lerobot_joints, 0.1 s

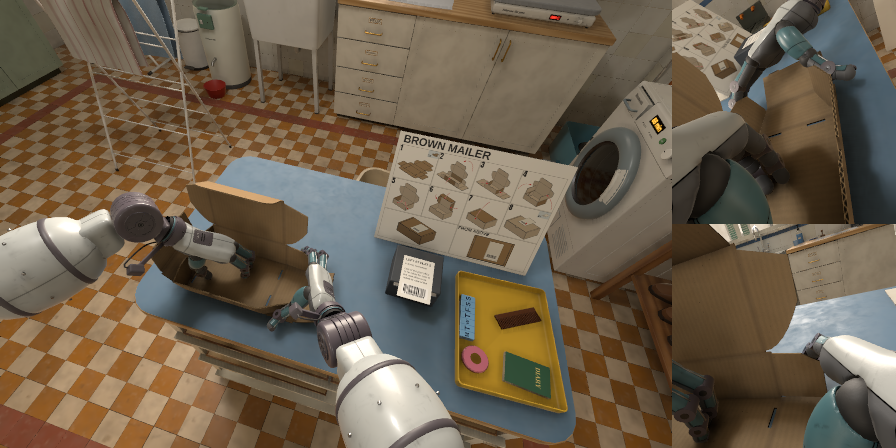R joints 62 44 -84 81 73 -9 54, 752 -113 25, 3 74 -67, 100 -4 0, 119, tips 22 -44 130, 30 160 130, 6 160 132. L joints 50 24 -46 76 64 -61 -38, 743 48 23, 4 0 -100, -41 91 -2, 69, tips 22 -12 153, 30 -102 155, 6 -102 155. Torso joints 559. Base. Camera 443 -297 730, 60 14 -79, 28 -96 5
{"right_j1.pos": 61.8, "right_j2.pos": 44.4, "right_j3.pos": -84.4, "right_j4.pos": 81.3, "right_j5.pos": 72.6, "right_j6.pos": -8.8, "right_j7.pos": 53.7, "right_grip.pos": 100, "right_thumb_x.pos": 21.6, "right_thumb_y.pos": -44.4, "right_thumb_z.pos": 130.0, "right_index_x.pos": 30.0, "right_index_y.pos": 159.9, "right_index_z.pos": 130.5, "right_middle_x.pos": 5.5, "right_middle_y.pos": 160.2, "right_middle_z.pos": 131.7, "left_j1.pos": 49.5, "left_j2.pos": 23.9, "left_j3.pos": -46.1, "left_j4.pos": 76.1, "left_j5.pos": 63.9, "left_j6.pos": -60.7, "left_j7.pos": -38.4, "left_grip.pos": 58, "left_thumb_x.pos": 21.5, "left_thumb_y.pos": -12.5, "left_thumb_z.pos": 153.1, "left_index_x.pos": 30.2, "left_index_y.pos": -101.9, "left_index_z.pos": 154.6, "left_middle_x.pos": 5.9, "left_middle_y.pos": -101.9, "left_middle_z.pos": 154.7, "t1.pos": 558.9, "forward.pos": 0.0, "left.pos": 0.0, "turn_left.pos": 0.0}

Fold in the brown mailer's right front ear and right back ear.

{"right_j1.pos": 62.5, "right_j2.pos": 44.1, "right_j3.pos": -85.4, "right_j4.pos": 80.7, "right_j5.pos": 74.3, "right_j6.pos": -8.4, "right_j7.pos": 52.7, "right_grip.pos": 100, "right_thumb_x.pos": 21.4, "right_thumb_y.pos": -44.7, "right_thumb_z.pos": 129.3, "right_index_x.pos": 30.1, "right_index_y.pos": 159.5, "right_index_z.pos": 130.9, "right_middle_x.pos": 5.6, "right_middle_y.pos": 160.8, "right_middle_z.pos": 131.2, "left_j1.pos": 50.4, "left_j2.pos": 22.5, "left_j3.pos": -46.4, "left_j4.pos": 72.1, "left_j5.pos": 64.9, "left_j6.pos": -61.4, "left_j7.pos": -39.9, "left_grip.pos": 58, "left_thumb_x.pos": 21.6, "left_thumb_y.pos": -12.7, "left_thumb_z.pos": 153.2, "left_index_x.pos": 30.2, "left_index_y.pos": -101.7, "left_index_z.pos": 154.6, "left_middle_x.pos": 5.9, "left_middle_y.pos": -101.8, "left_middle_z.pos": 154.6, "t1.pos": 558.6, "forward.pos": -0.1, "left.pos": 0.1, "turn_left.pos": 0.0}
